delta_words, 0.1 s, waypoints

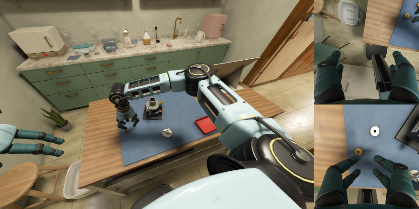R -154 497 320, -1 100 0, 92 1 39, 31, tips 18 -23 131, 19 24 131, -19 22 131, -19 -23 131. L -329 289 82, 0 100 0, 88 0 47, 112, tips 19 66 131, 19 -66 131, -19 -66 131, -19 66 131. Base. Head -28 47. Camera 584, 0 73 69, 100 0 0

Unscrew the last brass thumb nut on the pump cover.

R right 33 up 31 away 23 cw 1 open 1t500500500i500500500m500500500r500500499 L right 1 away 1 tipaway 0 B500500500 E501500
